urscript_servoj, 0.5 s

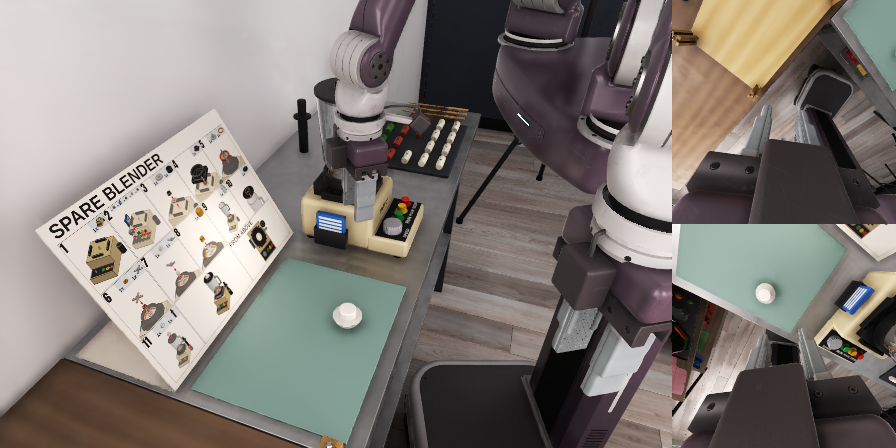R joints -41 37 30 80 0 32 21, 386 95 212, 0 0 -100, 35 -94 0, 39. L joints 62 7 32 109 0 32 -50, 210 468 309, 0 -1 -100, 20 -98 1, 32. Torso joints 825. Base. Camera 410 730 632, 1 -81 -58, -100 -1 -1
servoj([-0.7149, 0.6416, 0.5279, 1.4036, 0.0005, 0.5636, 0.3617]) # right
rq_move(149) # right
servoj([1.0786, 0.1165, 0.5665, 1.9102, 0.0015, 0.5543, -0.8813]) # left
rq_move(167) # left
set_torso([0.825])
set_base([0.000, 0.000, 0.0000])

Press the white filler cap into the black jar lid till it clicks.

servoj([-0.7659, 1.0533, 0.4708, 1.0801, -0.0009, 0.5343, 0.4676]) # right
servoj([1.0783, 0.1163, 0.5664, 1.9106, 0.0015, 0.5551, -0.8810]) # left
set_base([0.000, 0.000, 0.0002])
